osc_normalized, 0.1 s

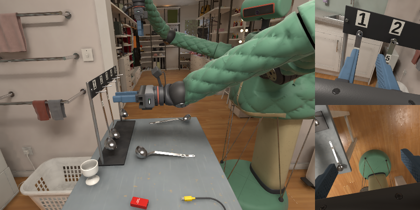R 737 -43 446, 0 0 -100, 0 -100 0, 110. L 778 478 234, 100 3 0, 3 -100 0, 31. Camera 635 1018 405, 2 -94 -35, -100 -1 -4

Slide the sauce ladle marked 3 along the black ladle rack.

[0.006, 0.002, -0.004, 0.000, 0.000, 0.001, -1.00, -0.002, -0.135, 0.007, 0.000, 0.000, 0.001, 0.44]
